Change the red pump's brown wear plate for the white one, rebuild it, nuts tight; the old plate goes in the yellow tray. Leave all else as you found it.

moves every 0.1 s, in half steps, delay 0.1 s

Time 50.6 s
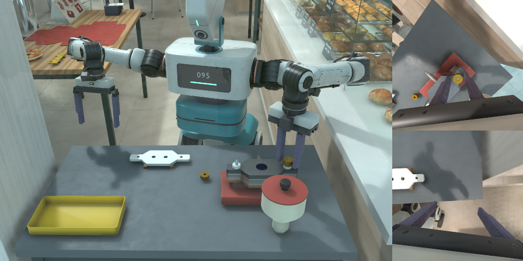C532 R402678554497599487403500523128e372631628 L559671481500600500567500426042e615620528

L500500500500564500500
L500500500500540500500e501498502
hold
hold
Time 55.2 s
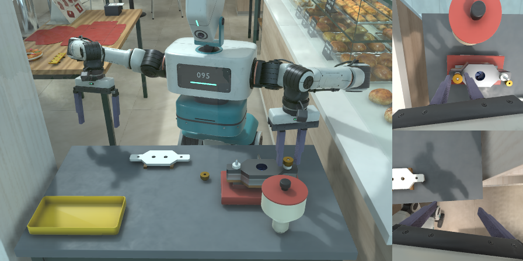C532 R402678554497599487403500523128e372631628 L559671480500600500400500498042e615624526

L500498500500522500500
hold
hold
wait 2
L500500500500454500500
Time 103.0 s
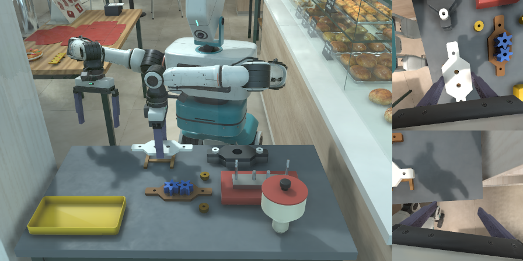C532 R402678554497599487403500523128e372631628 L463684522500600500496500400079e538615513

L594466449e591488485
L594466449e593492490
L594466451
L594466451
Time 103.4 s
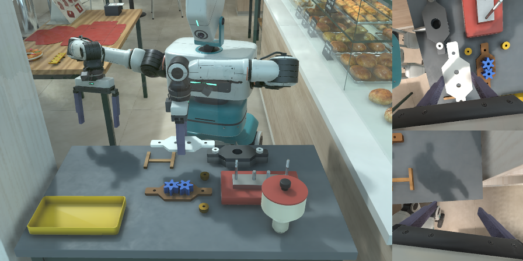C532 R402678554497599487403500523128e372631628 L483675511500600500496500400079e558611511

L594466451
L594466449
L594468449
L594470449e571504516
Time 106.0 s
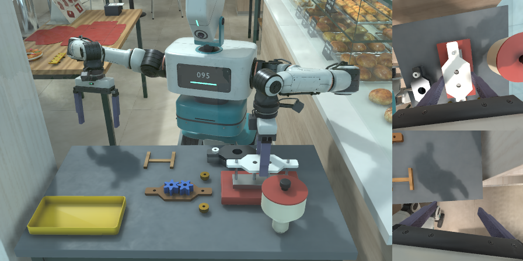C532 R402678554497599487403500523128e372631628 L540675481500600500496500400079e603622518

L500512500
L500506500
hold
hold
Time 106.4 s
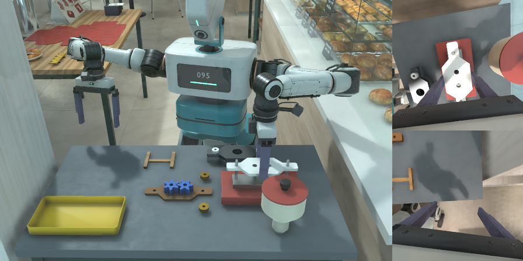C532 R402678554497599487403500523128e372631628 L540677481500600500496500400079e604623518

L500514500
L500532500
L500542500
L500540500
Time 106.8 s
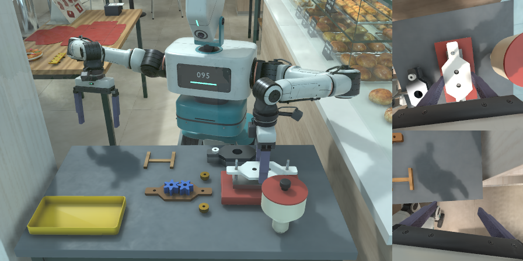C532 R402678554497599487403500523128e372631628 L540682481500600500496500400079e604626518

L500530500
L501522502
L500510500
hold
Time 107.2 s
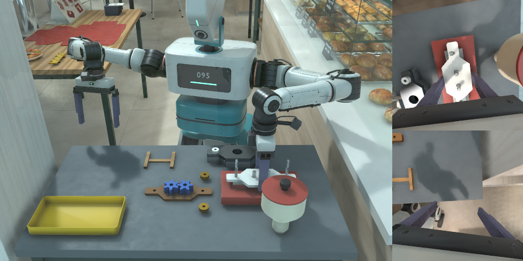C532 R402678554497599487403500523128e372631628 L540687481500600500496500400079e605627518

L500502500
hold
L500502500500500500519
hold
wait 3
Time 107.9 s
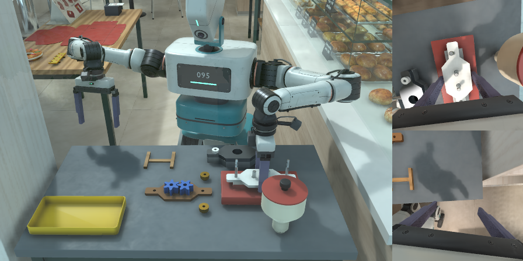C532 R402678554497599487403500523128e372631628 L540688481500600500496500400097e605628518

L500498500
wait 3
L500474500e497482503
L498446501500498500500
L481426501500494500500
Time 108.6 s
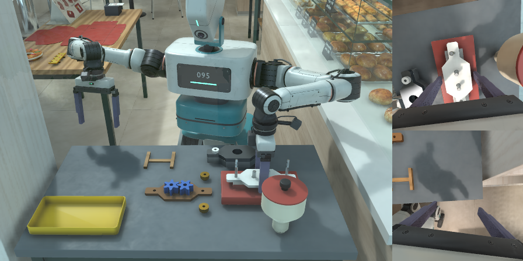C532 R402678554497599487403500523128e372631628 L540686481500600500496500400098e605626518

L459428499500490500470
L426456500500482500500
L401490501500474500500
L389508502500470500500
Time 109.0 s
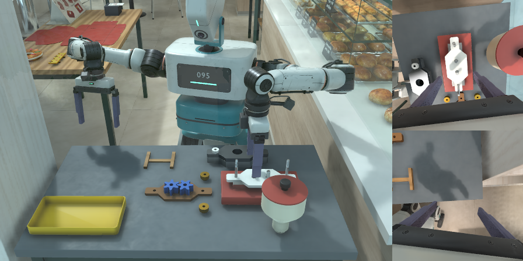C532 R402678554497599487403500523128e372631628 L531672481500600500505500400098e596619515

L386510501500470500500e407482477
L386510501498472501500
L388508500499472503500
L392510501499472503500
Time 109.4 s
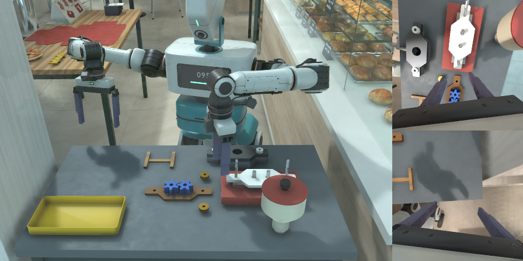C532 R402678554497599487403500523128e372631628 L507674481501600500527500404068e575616509

L401512501498474501500
L425522500498480501500
L451530501499488503500
L476530499499494503500
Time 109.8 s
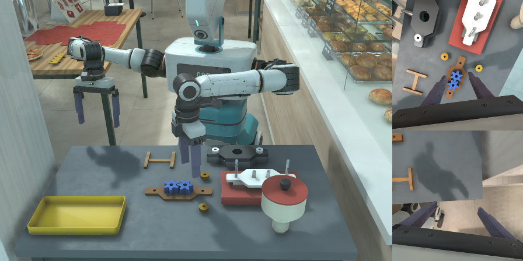C532 R402678554497599487403500523128e372631628 L486677482501600500544500410068e555617509

L493522499
L500512500500500500500
hold
hold
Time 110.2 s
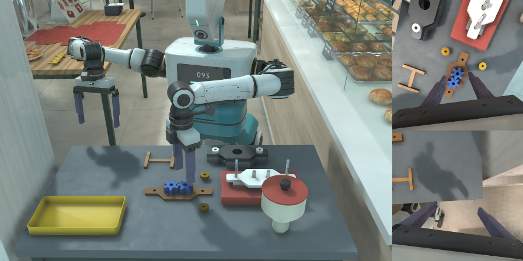C532 R402678554497599487403500523128e372631628 L483682481500600500547500412068e553619508

hold
L500518500
L498538501
L500554500
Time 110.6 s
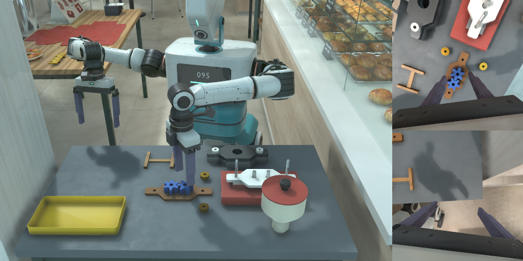C532 R402678554497599487403500523128e372631628 L483686482500600500547500412068e553621507

L500554500
L500542500
L499524498
L500510500
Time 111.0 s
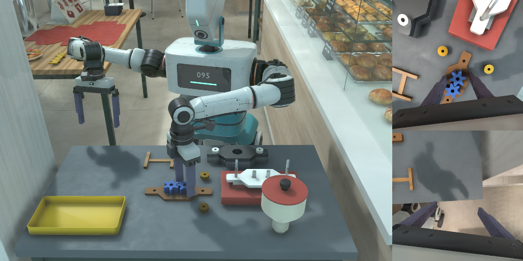C532 R402678554497599487403500523128e372631628 L483694482500600500547500412068e553624506

hold
L500500500
L500500500500500500470
hold
L500502500
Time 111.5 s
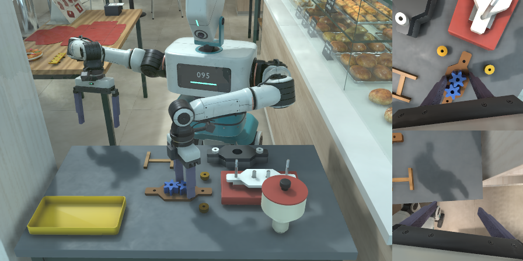C532 R402678554497599487403500523128e372631628 L483695482500600500547500412058e553625506

hold
hold
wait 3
L500478500
L500452500
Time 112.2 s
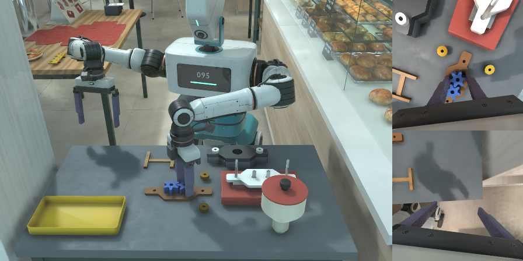C532 R402678554497599487403500523128e372631628 L483695482500600500547500412049e553625506

L502424499
L513412499e506454515
L541418501
L571434499
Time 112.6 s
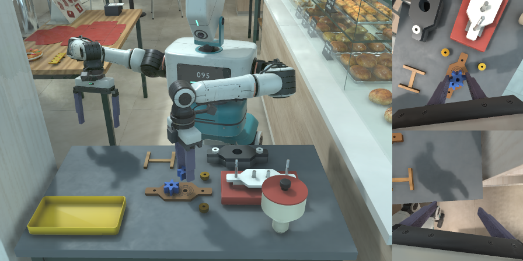C532 R402678554497599487403500523128e372631628 L487676482500600500547500412049e556616509

L586446500
L590450498
L592452497
L594458498
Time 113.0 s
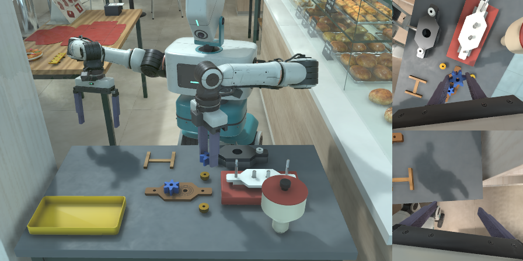C532 R402678554497599487403500523128e372631628 L503666481500600500547500412049e569613510

L597476500
L601494500
L603508499e583514524
L599518499e580518528
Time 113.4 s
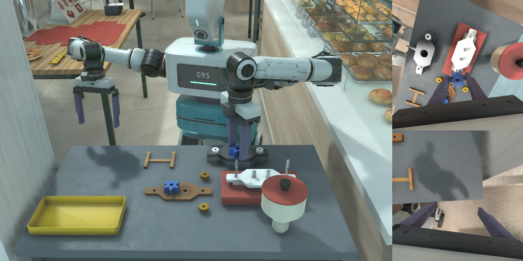C532 R402678554497599487403500523128e372631628 L525662481500600500547500412049e587613514

L588528499
L575538500
L554542500
L530540499
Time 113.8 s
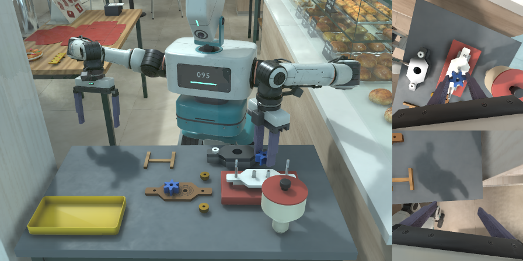C532 R402678554497599487403500523128e372631628 L543669481500600500547500412049e604618520

L511532500
L502522499
L500510500
hold
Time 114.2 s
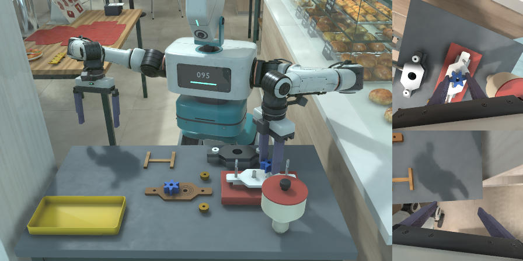C532 R402678554497599487403500523128e372631628 L546675481500600500547500412049e607622521

hold
L499508498
L499518498
L500526500
L500528500
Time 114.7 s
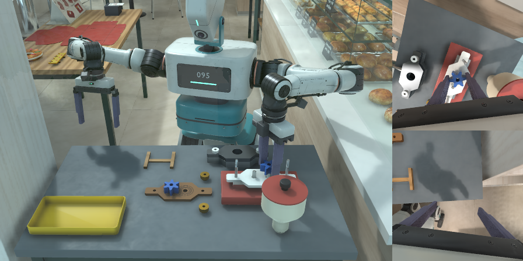C532 R402678554497599487403500523128e372631628 L545677481500600500547500412049e608623521

L500524500
L500518500
hold
L500502500
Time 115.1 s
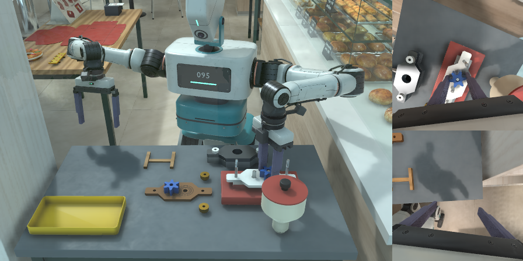C532 R402678554497599487403500523128e372631628 L545683481500600500547500412049e608625520

hold
hold
L500500500500500500518
hold
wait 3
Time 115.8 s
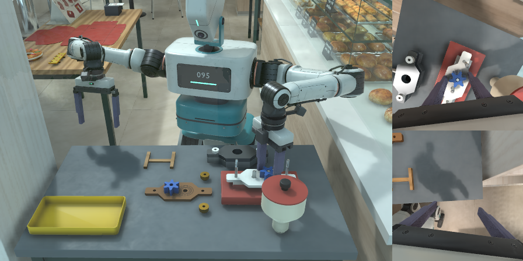C532 R402678554497599487403500523128e372631628 L545683481500600500547500412067e608625520

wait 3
L500474500
L494450500
L461450501500508500500e467470488
L425464502500516500500e443466476
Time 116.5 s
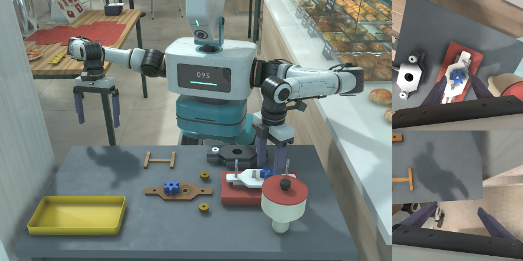C532 R402678554497599487403500523128e372631628 L545677481500600500547500412067e607623520

L401484501500520500500e424470468
L392498501500522500500e417484465
L389506502500522500500e411490467
L389506502498522501500
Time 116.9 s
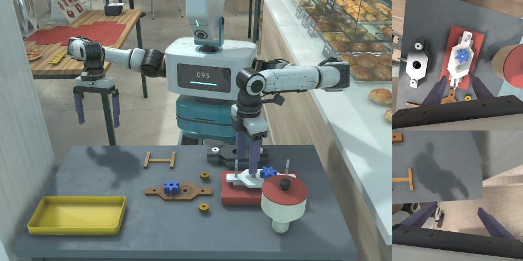C532 R402678554497599487403500523128e372631628 L526673481500600500534500406067e592617514

L389506502499524503500
L389506502501524502500
L389506502500522500500
L391506503498522501500
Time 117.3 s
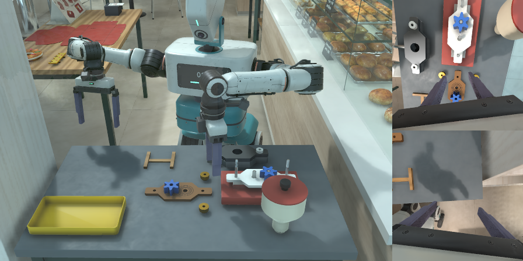C532 R402678554497599487403500523128e372631628 L498674482500600501515501401067e564617508

L397506501499522503500
L405508500499520503500
L427518501498514501500
L453530502498510501500
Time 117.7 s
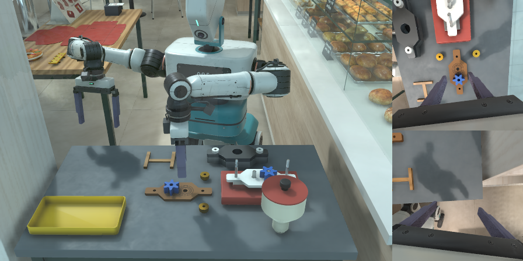C532 R402678554497599487403500523128e372631628 L479675482500600501501501400067e547618509

L480528497
L495522498
L500512500
hold
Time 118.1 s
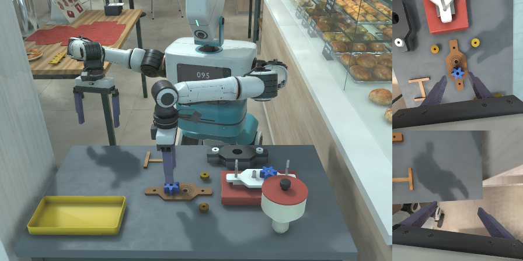C532 R402678554497599487403500523128e372631628 L472681482500600500497500400067e542621510

hold
L497518499
L497538499
L498554501
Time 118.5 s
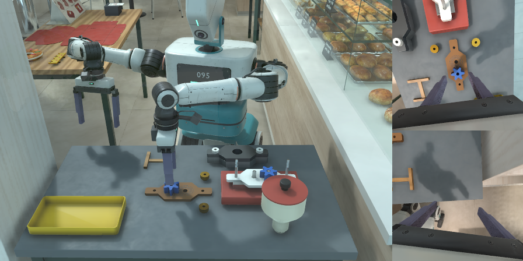C532 R402678554497599487403500523128e372631628 L472684482500600500497500400067e542624509

L498554501
L498542501
L500524500500500500470
L500512500
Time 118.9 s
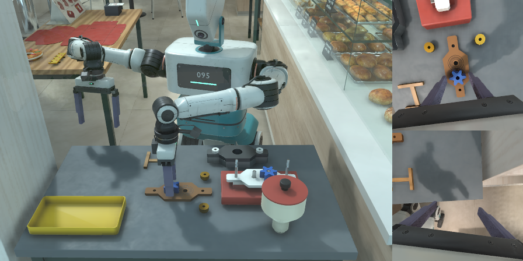C532 R402678554497599487403500523128e372631628 L472694482500600500497500400067e542628508

hold
hold
hold
hold
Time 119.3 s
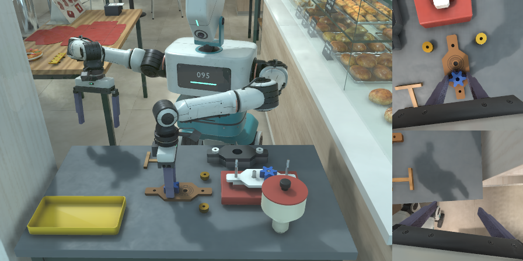C532 R402678554497599487403500523128e372631628 L472695482500600500497500400050e542628508

hold
hold
L500478500
L503452501e503472507
L515430500e512458508
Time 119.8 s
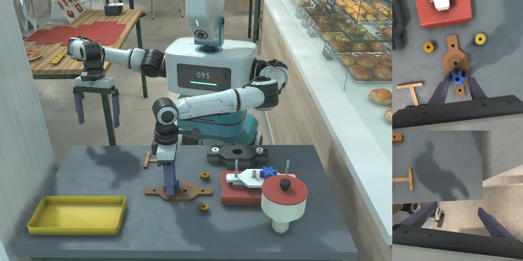C532 R402678554497599487403500523128e372631628 L472692482500600500497500400049e542627508

L532420498
L558428498
L580444500
L592454499
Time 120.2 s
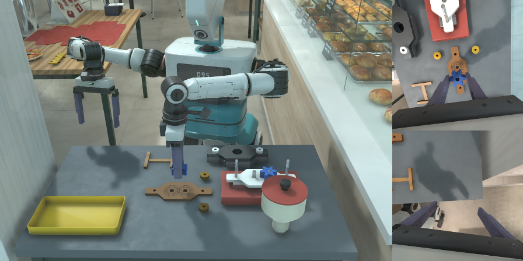C532 R402678554497599487403500523128e372631628 L481677482500600500497500400049e548619509

L594458498
L592458499
L592458499
L594462498
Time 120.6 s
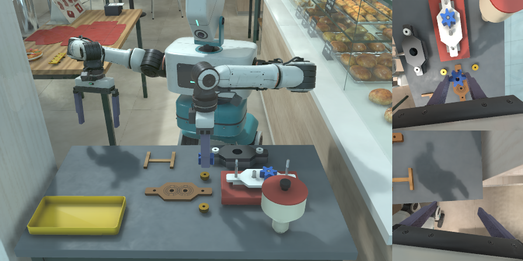C532 R402678554497599487403500523128e372631628 L504666482500600500497500400049e572614510

L596472498
L601486498
L601498498e581508525
L584522498
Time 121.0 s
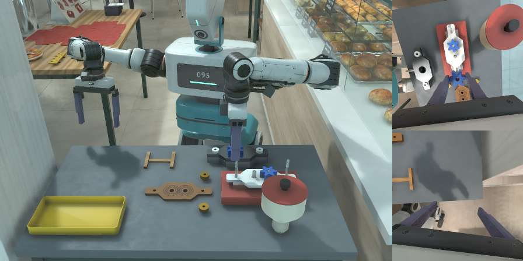C532 R402678554497599487403500523128e372631628 L525662481499600500497500400049e590615514

L562544499
L536554498
L517550500
L506536500
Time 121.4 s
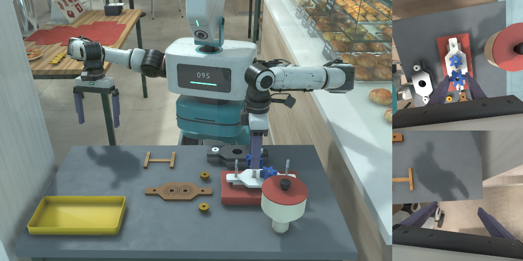C532 R402678554497599487403500523128e372631628 L534671481500600500497500400049e598620516

L500522500
hold
L500502500
hold
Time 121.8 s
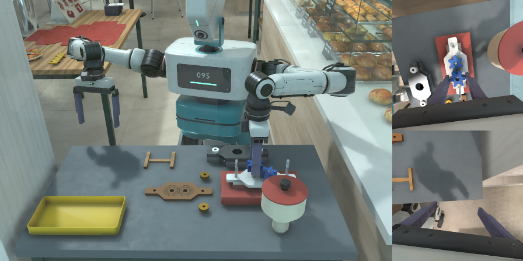C532 R402678554497599487403500523128e372631628 L535676481500600500497500400049e600622516

hold
L498508501
L498518501
L499526498
L499528498
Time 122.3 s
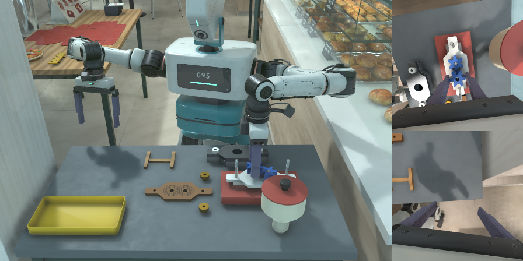C532 R402678554497599487403500523128e372631628 L535678481500600500497500400049e600623516

L498524501
L500518500
hold
L500502500
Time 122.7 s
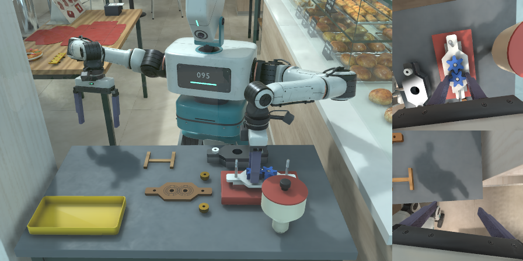C532 R402678554497599487403500523128e372631628 L535683481500600500497500400049e600625515

hold
hold
L500500500500500500518
hold
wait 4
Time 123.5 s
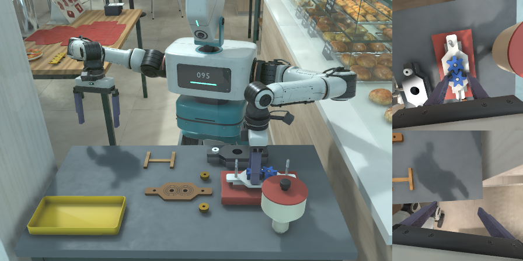C532 R402678554497599487403500523128e372631628 L534683481500600500497500400066e600625515

hold
hold
L500478500
L500456504500500500532
L498450531e505474511
